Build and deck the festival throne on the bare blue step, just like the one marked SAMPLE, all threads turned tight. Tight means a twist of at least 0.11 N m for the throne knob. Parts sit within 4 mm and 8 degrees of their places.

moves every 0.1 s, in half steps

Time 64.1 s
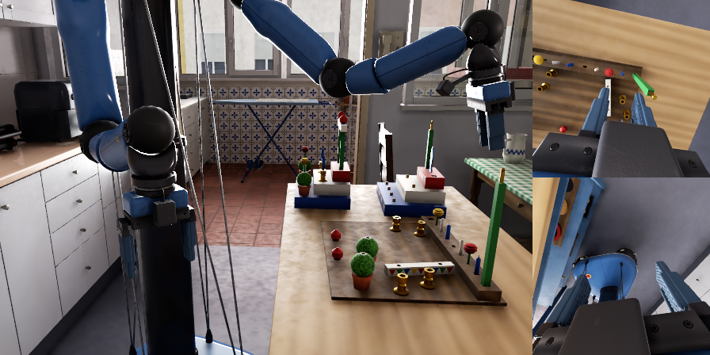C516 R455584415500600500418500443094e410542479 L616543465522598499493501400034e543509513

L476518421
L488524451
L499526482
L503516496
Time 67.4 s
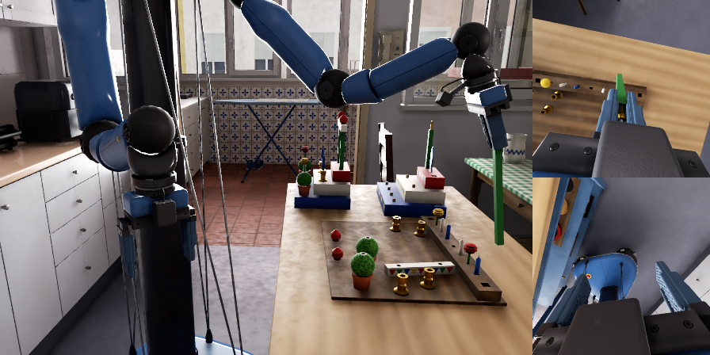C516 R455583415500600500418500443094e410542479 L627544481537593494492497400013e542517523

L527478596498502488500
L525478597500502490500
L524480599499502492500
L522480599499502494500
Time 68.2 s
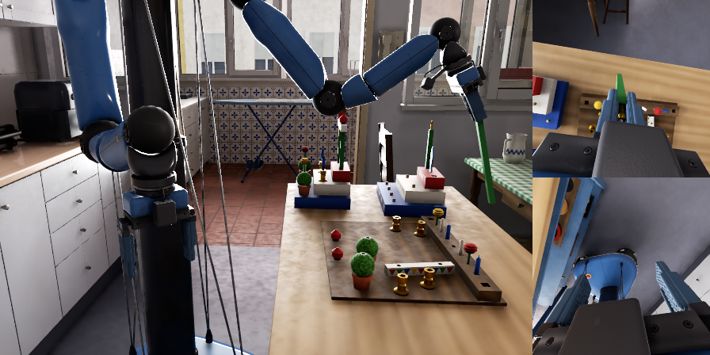C516 R455583415500600500418500443094e410542479 L636536525545589491489496401013e542524545

L512482601503502505500
L509482603503500507500
L507486603503500507500
L505486602503502509500
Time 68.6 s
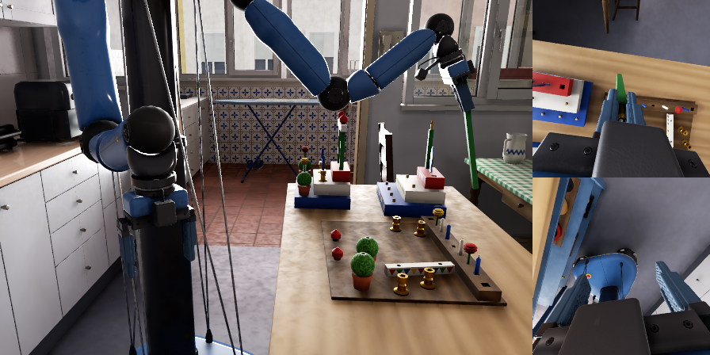C516 R455584415500600500418500443094e410542479 L638532548540591492488497401013e546522555

L505486602504502511500
L502488602504502513500
L499488603504500515500
L497490603506500515500
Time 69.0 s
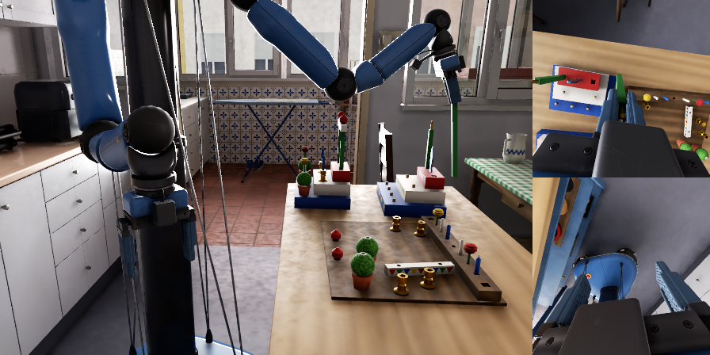C516 R455584415500600500418500443094e410542479 L638530572530595494487498401013e552516565

L496496599506502513500
L494500588504502513500
L494508560502500511500
L497516532
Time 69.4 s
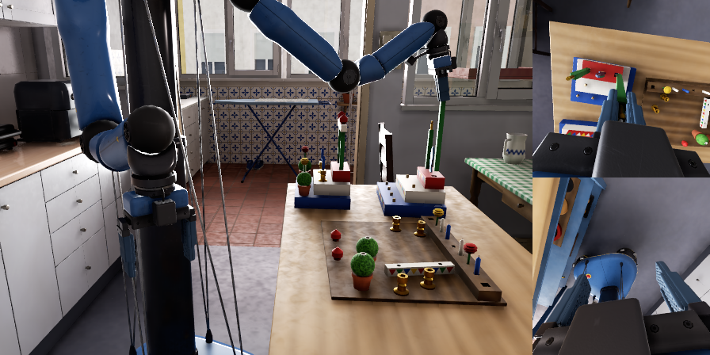C516 R455583415500600500418500443094e410542479 L637530587522597496486499401013e555511574

L498512512502500502500
hold
hold
hold
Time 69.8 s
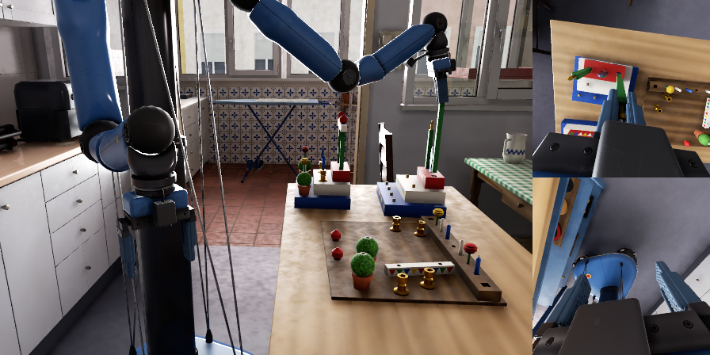C516 R455584415500600500418500443094e410542479 L637532589521598497486500401013e555511575

L502508500
L502516502
L502518502
L500516500
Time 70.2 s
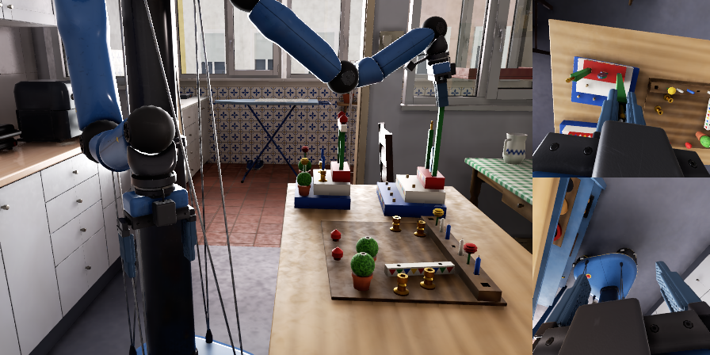C516 R455583415500600500418500443094e410542479 L637535589521598497486500401013e555512574

hold
L500502500
hold
L500498500
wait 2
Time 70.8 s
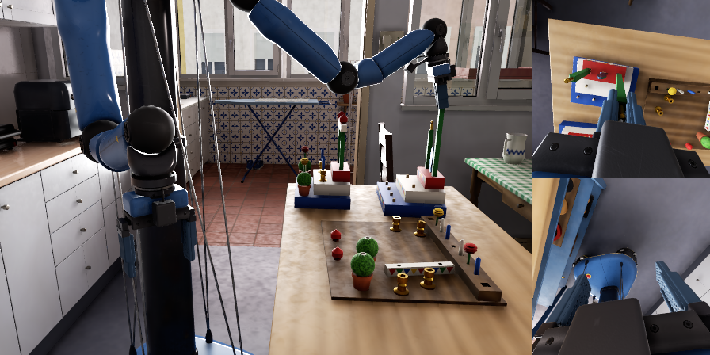C516 R455583415500600500418500443094e410542479 L637536589521598497486500401013e554512574

L500520500
L498542500
L498550500
L500548500500500498500
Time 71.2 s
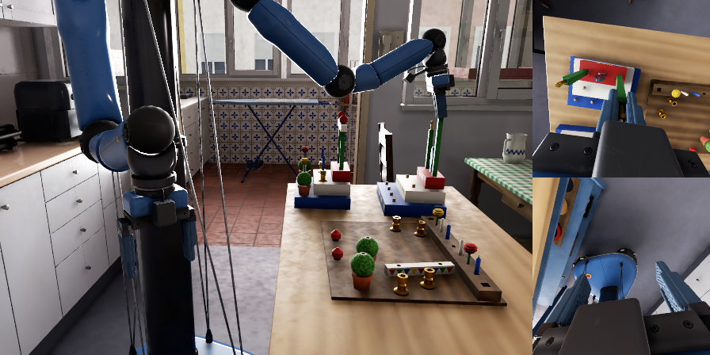C516 R455584415500600500418500443094e410542479 L637544589521598497486500401013e552515574

L500546500
L498548500
L498548500
L498548500
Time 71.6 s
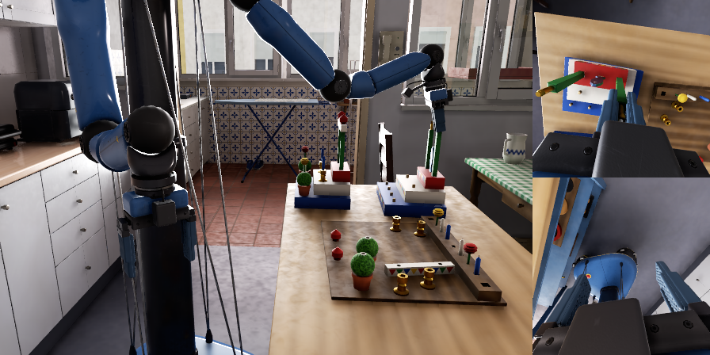C516 R455583415500600500418500443094e410542479 L637555589522598497486500401013e549518573

L498548500
L500544500
L500526500
hold
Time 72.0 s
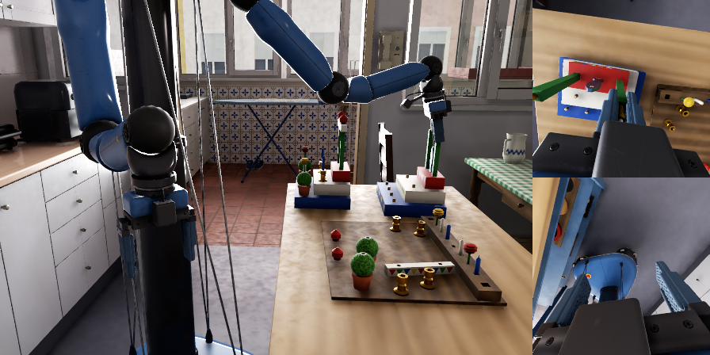C516 R455583415500600500418500443094e410542479 L637563589522598497486500401013e548519573

hold
L498502502500500500517
hold
L500502500
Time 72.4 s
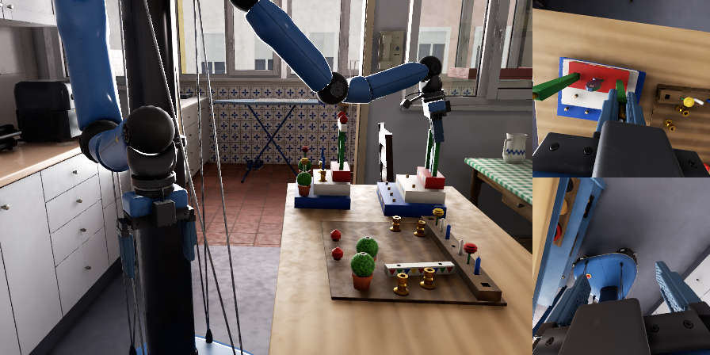C516 R455584415500600500418500443094e410542479 L637563589522597497486500401019e547520573

hold
hold
hold
hold
hold
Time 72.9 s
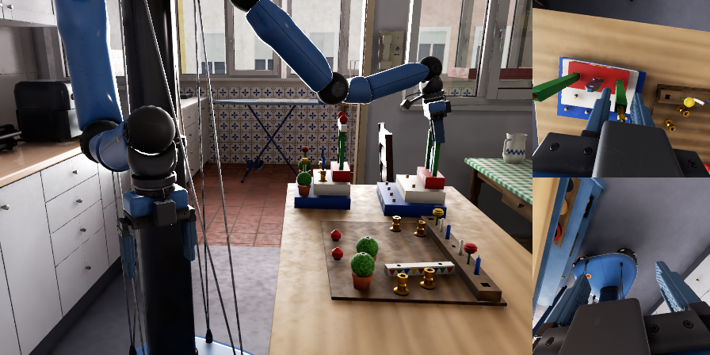C516 R455583415500600500418500443094e410542479 L637564589522597497486500401030e547520573

hold
L494472501
L488444502
L486434502
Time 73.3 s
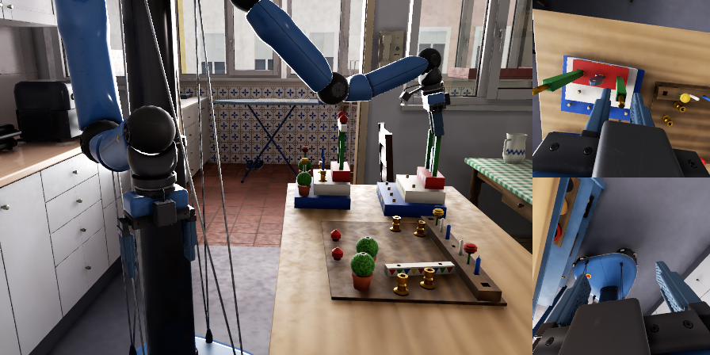C516 R455583415500600500418500443094e410542479 L636556589522597497486500401030e547520573

L482438497500498500510
L478458476
L472484451500498502500
L467506428500496502500
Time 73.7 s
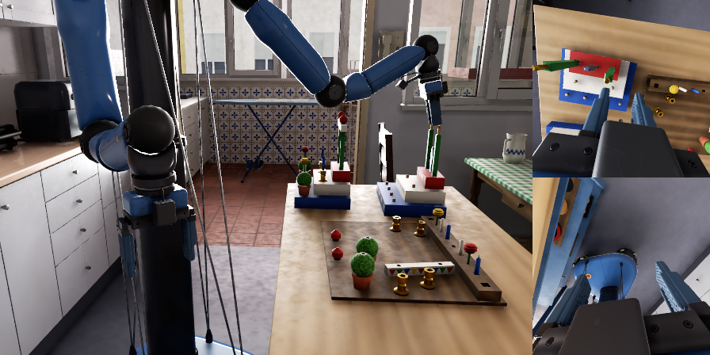C516 R455583415500600500418500443094e410542479 L630548582522597498488500401040e546522570

L462518411500496502500
L459524404500496502500
L459528406500496500500
L458534408500496500500
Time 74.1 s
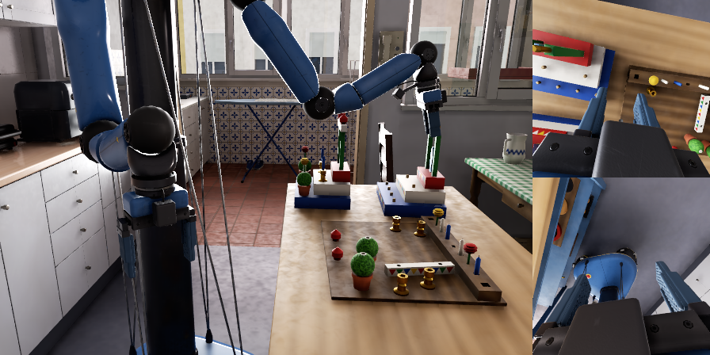C516 R455584415500600500418500443094e410542479 L621554560522598499491500400040e537529561

L460536408500494502500
L462538409500494502500
L462540411
L462542411500496502500
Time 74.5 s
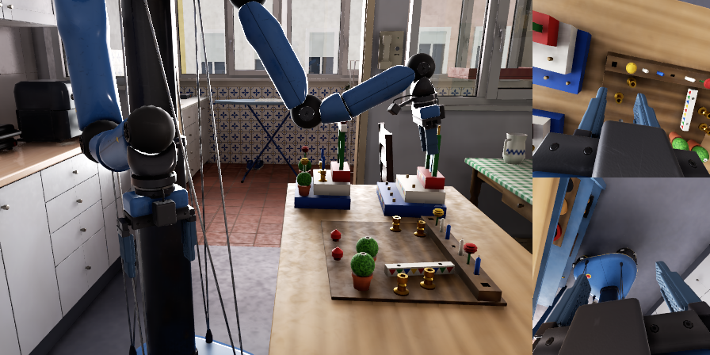C516 R455583415500600500418500443094e410542479 L614562543521598500495501400040e528535553

L464542411498494502500
L464544413498496500500
L461548415500496500500
L464548413500496500500
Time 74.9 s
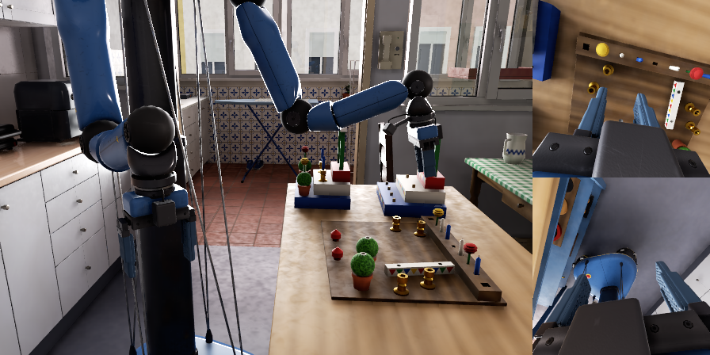C516 R455583415500600500418500443094e410542479 L605572523521598500499501400040e521537547

L466550413500496502500
L465552415498494502500
L467552418
L467554418500496500500
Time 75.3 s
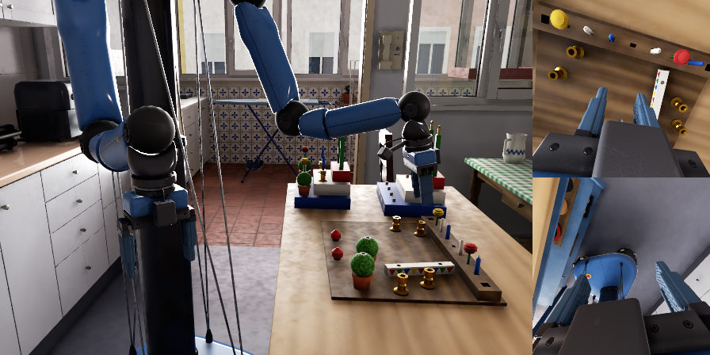C516 R455584415500600500418500443094e410542479 L597585501520598501503500400040e517538542

L467556418500494500500
L467560420
L468562422498496502500
L473562429498496502500
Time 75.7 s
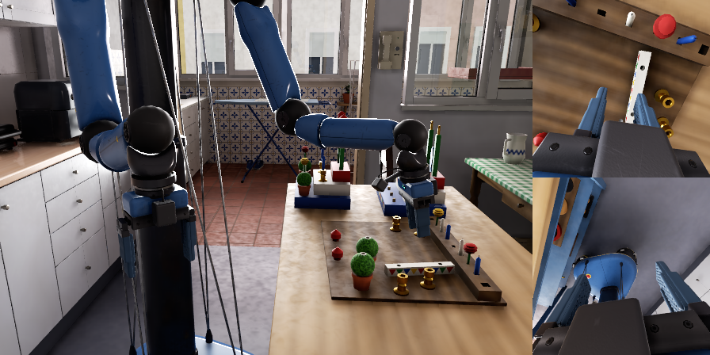C516 R455583415500600500418500443094e410542479 L590599483519598502507501400040e517536534

L478560438498496500500
L488552462
L499540484
L501522494
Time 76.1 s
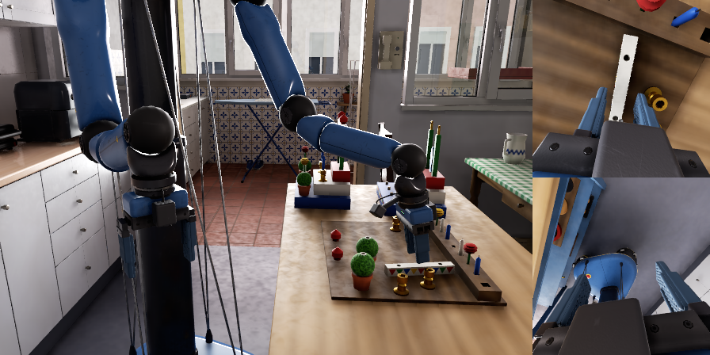C516 R455584415500600500418500443094e410542479 L587610476519598502508500400040e519533528

L500506500
hold
hold
L502512502
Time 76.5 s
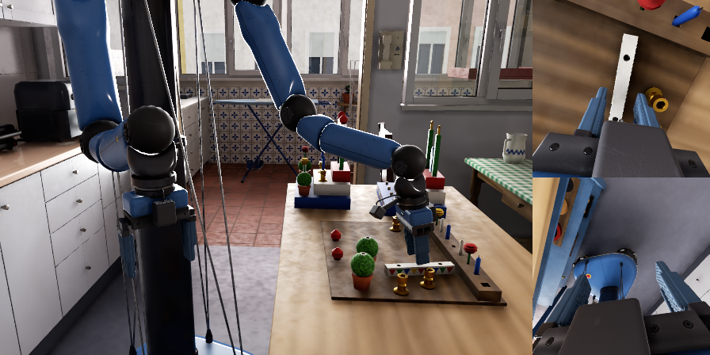C516 R455583415500600500418500443094e410542479 L588610476519598501508500400040e520533528

L506528503
L508532501500498500500
L508528501
L504524503
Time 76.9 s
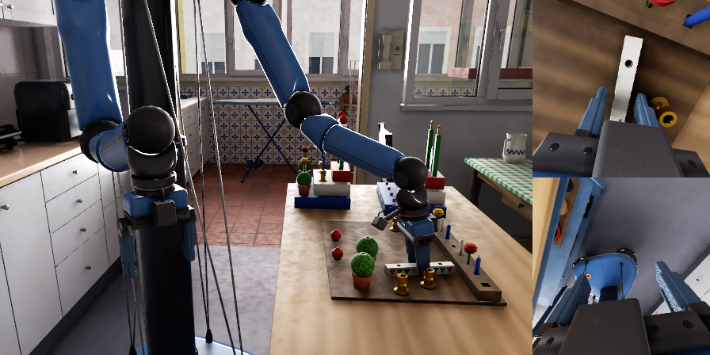C516 R455584415500600500418500443094e410542479 L589618476519598502509500400040e522530526

L502516500
hold
L500500500
L500500502500500500460
hold
